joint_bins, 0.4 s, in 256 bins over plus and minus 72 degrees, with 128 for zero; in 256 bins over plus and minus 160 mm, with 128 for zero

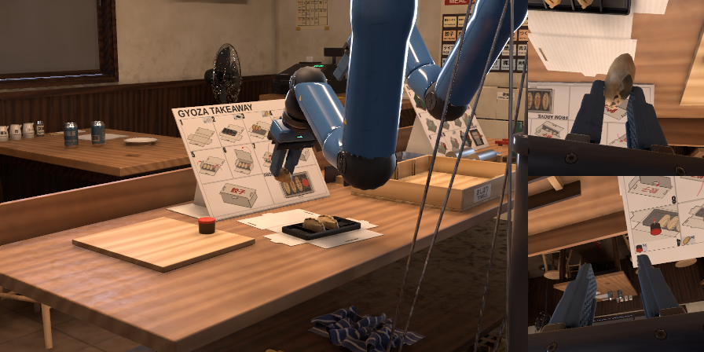R joints 19 31 109 12 -100 -12, 652 -360 1139, 64 0 -77, 0 100 0, 44. L joints -27 4 114 -6 -88 11, 508 23 948, 48 -13 -87, 26 97 0, 26. Torso joints 725. Base. Camera -643 1154 1241, 72 -67 -19, -68 -73 -1

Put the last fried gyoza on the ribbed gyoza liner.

128 128 128 128 128 128 119 116 115 125 116 141 153 66 128 128 128 128
